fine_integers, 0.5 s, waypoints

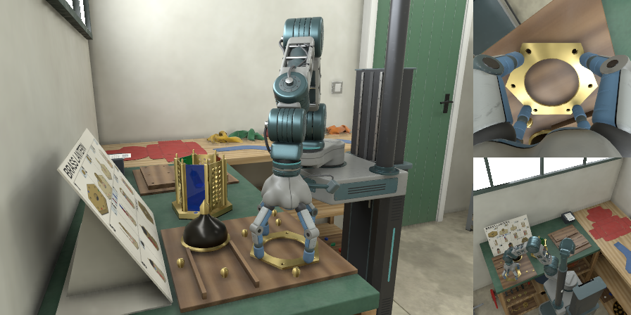R 393 392 33, -1 0 -100, 96 28 -1, 123, tips 0 -72 157, 71 0 157, 0 70 157, -71 0 157. Base. Camera 693 1013 394, -28 -93 -24, -96 30 -1
39259,39199,3297,-18850,-25085,64,12334,0,-7195,15690,7082,0,15706,0,7039,15724,-7147,0,15696,0,0,0

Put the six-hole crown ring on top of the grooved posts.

40597,35742,12101,-19481,-24591,34,10832,0,-3806,15393,2091,0,14898,0,2251,14997,-2160,0,14878,1,2,2
